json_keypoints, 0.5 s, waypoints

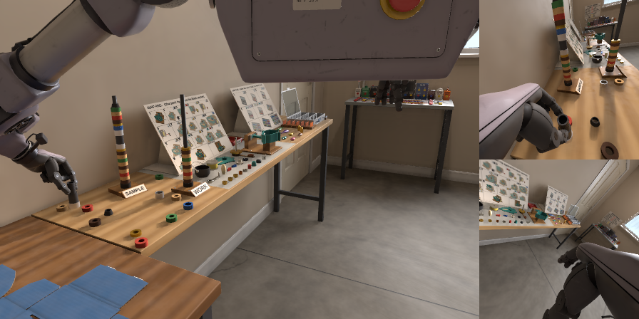R 464 -290 305, 0 0 -100, 100 0 0, 96, tips 15 -12 123, 26 105 124, 5 106 125, -16 106 122, -40 102 103. L 420 609 91, -4 -40 -92, -100 -1 5, 5, tips 14 -32 124, 22 -61 125, 5 -44 68, -11 -40 60, -27 -38 55. Base. Camera -470 116 445, 95 1 -30, 0 -100 -2
{"right": {"points": [464.6, -290.2, 424.7, 406.5, -290.1, 304.7, 522.5, -289.9, 304.7], "thumb": [15.0, -12.0, 123.1], "index": [25.9, 105.4, 124.4], "middle": [5.0, 106.3, 125.3], "ring": [-16.1, 106.2, 121.7], "little": [-39.7, 102.0, 103.2]}, "left": {"points": [424.2, 657.1, 201.3, 406.8, 609.2, 91.9, 432.3, 609.5, 90.7], "thumb": [13.9, -31.8, 123.7], "index": [21.7, -60.6, 125.4], "middle": [5.0, -43.9, 67.8], "ring": [-11.5, -40.4, 60.4], "little": [-27.2, -37.7, 54.8]}, "base": [0.0, 0.0, 0.000]}

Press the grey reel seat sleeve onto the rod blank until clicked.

{"right": {"points": [464.6, -290.0, 424.8, 406.6, -289.9, 304.8, 522.6, -289.8, 304.7]}, "left": {"points": [462.4, 599.2, 302.8, 447.3, 550.7, 193.7, 467.2, 550.8, 192.7], "thumb": [15.9, -41.3, 121.5], "index": [20.6, -50.5, 122.1], "middle": [5.0, -43.9, 63.4], "ring": [-11.5, -41.4, 57.4], "little": [-27.2, -38.7, 52.8]}, "base": [0.2, 0.0, 0.000]}
